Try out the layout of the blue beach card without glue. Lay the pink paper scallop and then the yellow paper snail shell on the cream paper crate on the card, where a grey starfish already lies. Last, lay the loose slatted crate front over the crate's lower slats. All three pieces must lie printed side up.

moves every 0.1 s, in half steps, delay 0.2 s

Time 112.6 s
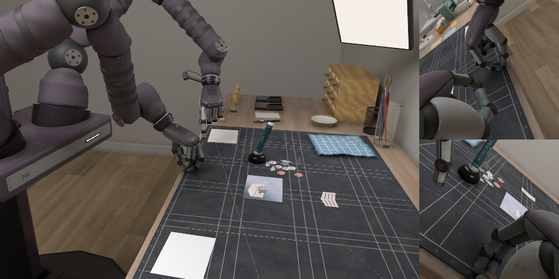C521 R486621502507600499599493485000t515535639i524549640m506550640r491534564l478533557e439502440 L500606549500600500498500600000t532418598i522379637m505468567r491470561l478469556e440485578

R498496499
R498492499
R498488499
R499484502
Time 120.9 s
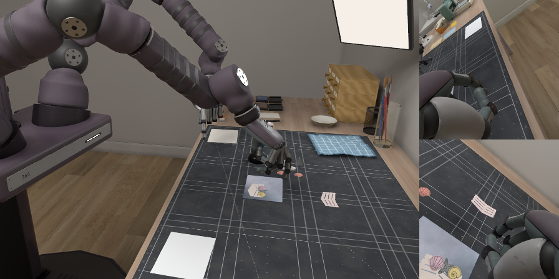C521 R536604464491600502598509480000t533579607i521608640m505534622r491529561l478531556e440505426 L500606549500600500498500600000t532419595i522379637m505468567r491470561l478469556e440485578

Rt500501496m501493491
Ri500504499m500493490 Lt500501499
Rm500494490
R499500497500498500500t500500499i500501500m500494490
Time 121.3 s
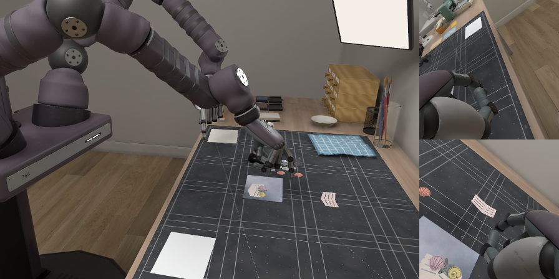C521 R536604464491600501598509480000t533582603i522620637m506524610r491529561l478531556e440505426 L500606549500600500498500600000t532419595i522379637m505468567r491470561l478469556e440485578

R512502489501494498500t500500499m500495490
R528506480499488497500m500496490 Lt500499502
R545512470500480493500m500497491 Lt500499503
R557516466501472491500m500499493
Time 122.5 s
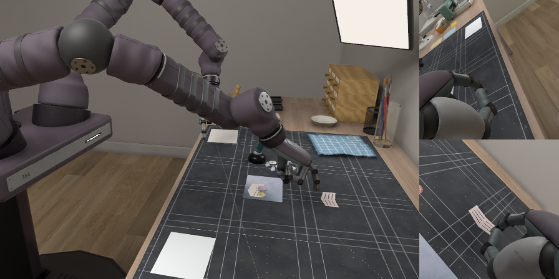C521 R552613455499600500600501510000t533582601i522621637m505518583r491529561l478531556e445522421 L500606549500600500498500600000t532418598i522379637m505468567r491470561l478469556e440485578

Rm500502497
Rm500502497 Lt500500499
R500498500m500503497
R513504506m500503497
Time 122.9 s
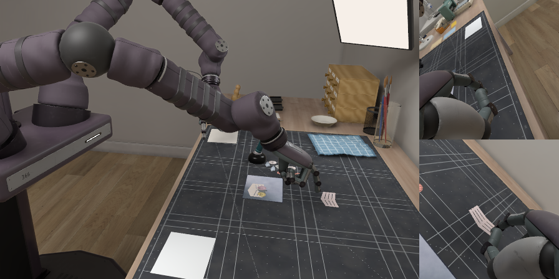C521 R553613454500600500599500511000t533582600i522621637m505521578r491529561l478531556e445522421 L500606549500600500498500600000t532418598i522379637m505468567r491470561l478469556e440485578

R526510515m500503497
R542518524m500503497
R549524528t500500499m500503497 Lt500500499
R544532525m500503497
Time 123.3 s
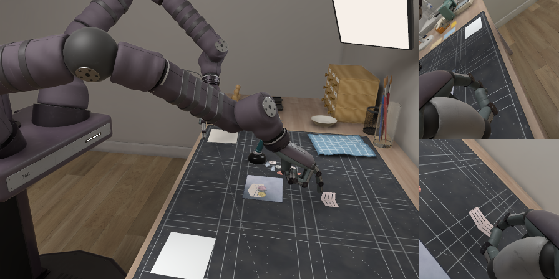C521 R557615456500600500599500510000t533582600i522621637m505525573r491530561l478531556e447527424 L500606549500600500498500600000t532418598i522379637m505468567r491470561l478469556e440485578

R534536518m500503497
R520532509m500503497
R509522504m500503497
R502512501 Lt500500499
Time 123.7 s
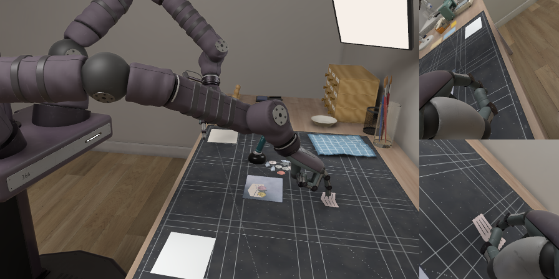C521 R563620460499600500599501511000t533582599i522621637m505529569r491530561l478531556e450539433 L500606549500600500498500600000t532418597i522379637m505468567r491470561l478469556e440485578

R498506499
R498504499
Rt500500499i500499500
hold
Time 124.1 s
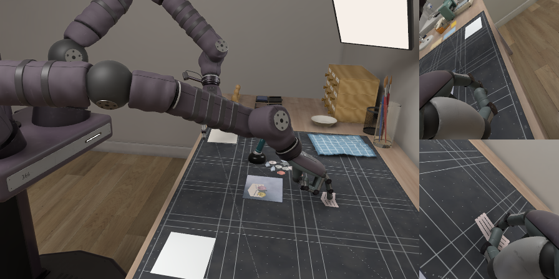C521 R564622460500600500599500511000t533582599i522621637m505531568r491530561l478531556e450541434 L500606549500600500498500600000t532418596i522379637m505468567r491470561l478469556e440485578

Ri499499500
hold
Lt500501499
R492500497i499500501
R487500487i500500501
R479500474
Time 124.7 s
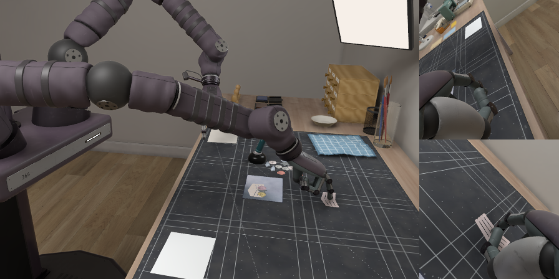C521 R564622460501600500599499511000t533582598i522621637m505531568r491530561l478531556e450541434 L500606549500600500498500600000t532419595i522379637m505468567r491470561l478469556e440485578

R471500461i501499501 Lt500500499
R466500450i500497501e491466443 Lt500499500
R461500444i500495501 Lt500499502
R458500437t500500499i499497500 Lt500499503
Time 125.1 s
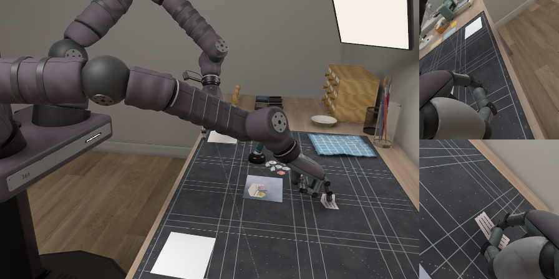C521 R561622455501600500599499511000t533582598i523623637m505531568r491530561l478531556e449536428 L500606549500600500498500600000t532419594i522379637m505468567r491470561l478469556e440485578

R455500435i498497500 Lt500500503
R452500431i498496500
R451500430i497496502
R452500429t500499500
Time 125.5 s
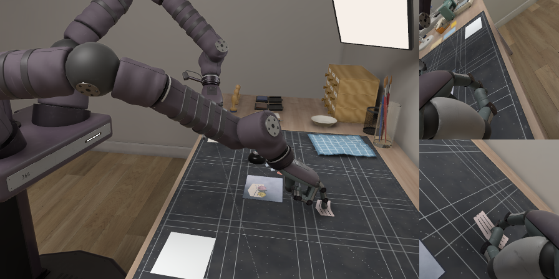C521 R555622446501600500599499511000t533582597i522620636m505531568r491530561l478531556e446529418 L500606549500600500498500600000t532418598i522379637m505468567r491470561l478469556e440485578

R452500431i499497503e474470446
R454500432i501499502
R456500436t500500499i503499501
R460500441i504499500
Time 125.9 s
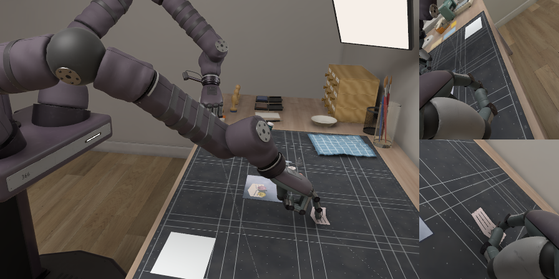C521 R548622435501600500599499511000t533581597i521621638m505531568r491530561l478531556e442522410 L500606549500600500498500600000t532419598i522379637m505468567r491470561l478469556e440485578

R464502449i503501499
R469502457i501503497
R477500470t500500499i498503497 Lt500500499
Ri495501498
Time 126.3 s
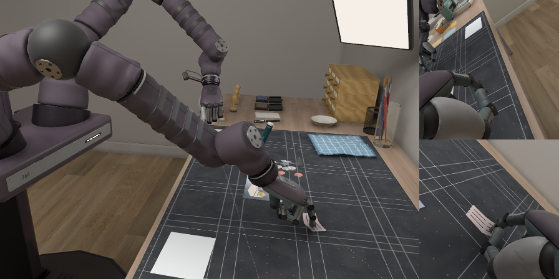C521 R543622426500600500599500511000t533581596i525623636m505531568r491530561l478531556e438519404 L500606549500600500498500600000t532419598i522379637m505468567r491470561l478469556e440485578

R493496493i493497500
R497494498i496496502 Lt500500499
Ri501497502
R497492501t500500499i503499502
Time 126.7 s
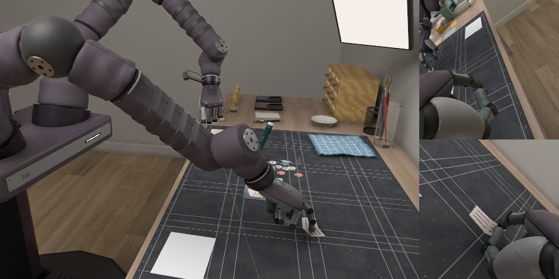C521 R541622424500600500599500510000t532581595i518622635m505531568r491530561l478531556e437518403 L500606549500600500498500600000t532419597i522379637m505468567r491470561l478469556e440485578

R497486501 Lt500500499
R497476501
R497460501
R496444499 Lt500500499
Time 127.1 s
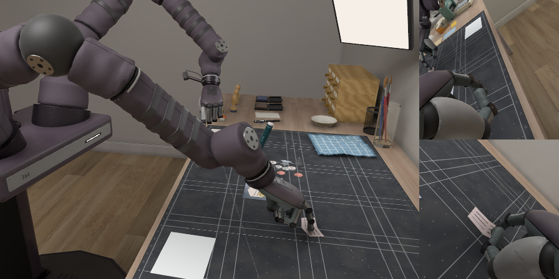C521 R541620424500600500599500510000t532581594i521621637m505531568r491530561l478531556e437517403 L500606549500600500498500600000t532419596i522379637m505468567r491470561l478469556e440485578

R496436499t500500503
R498436499
R498454499t500500503 Lt500500499
Rt500500502
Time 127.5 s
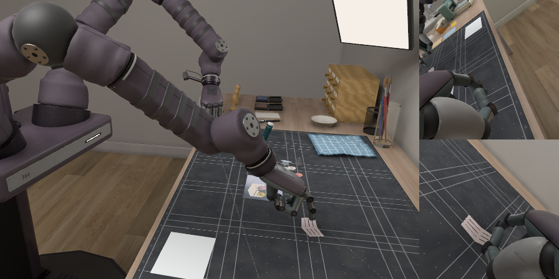C521 R541612424500600500599500510000t532581596i521621637m505531568r491530561l478531556e435512403 L500606549500600500498500600000t532419595i522379637m505468567r491470561l478469556e440485578

hold
hold
Lt500500502
Lt501500503
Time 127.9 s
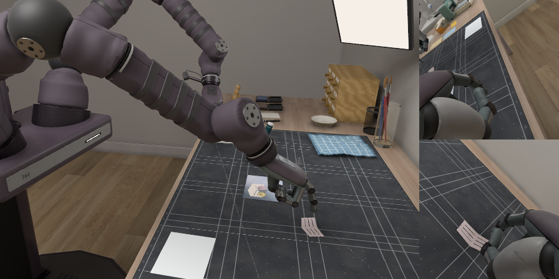C521 R541609424500600500599500510000t533581598i521621637m505531568r491530561l478531556e434511402 L500606549500600500498500600000t532419596i522379637m505468567r491470561l478469556e440485578

Rt500500499
Rt500495509i500498501 Lt500499502
Rt497469535i497495502m501501504r500500502
Rt491433545i495491503m501501506r500501505l500500502
Rt485413532i494491503m501503510r500501506l500501504
Rt486428508m500502507r500501505l500500505
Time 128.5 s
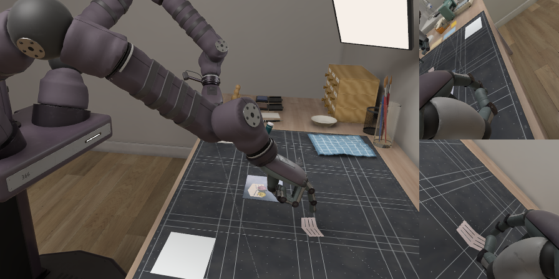C521 R541609424500600500599500510005t530554631i519616639m506532571r491530563l478531557e434511402 L500606549500600500498500600000t532418598i522379637m505468567r491470561l478469556e440485578

Rt490455494m500502506r500502505l499501504
Rt496479494i500499500m500502503
hold
Rm500501501l500500501
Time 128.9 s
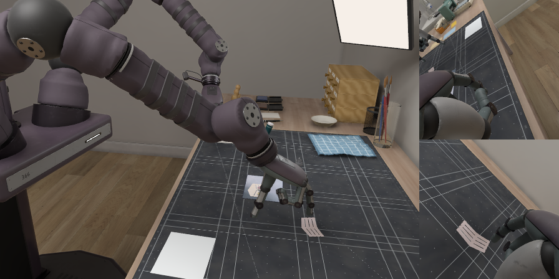C521 R541609424500600500599500510078t516479639i515610641m506534579r491532570l478531562e434511402 L500606549500600500498500600000t532418598i522379637m505468567r491470561l478469556e440485578

Rt500511502i500492500
R503496499t500516502i500488500
R506496499500502500500t500515502i500489500
R510494500500504500500i500489500
